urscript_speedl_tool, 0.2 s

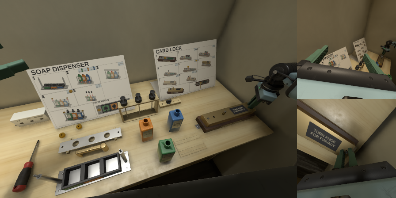R 543 476 385, 0 100 0, 44 0 90, 13. L -328 130 253, 55 7 83, 82 14 -55, 110. Base. Head -7 48. Camera 551, 0 74 67, 100 0 0

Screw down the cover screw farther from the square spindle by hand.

speedl(in_tool([-0.002, 0.000, 0.000, -0.01, -0.02, -1.97]), a=5) # right
rq_move(225) # right
speedl(in_tool([0.000, 0.000, 0.000, 0.00, 0.00, 0.00]), a=5) # left
rq_move(0) # left
set_base([0.000, 0.000, 0.00])
set_head([0.00, 0.00])
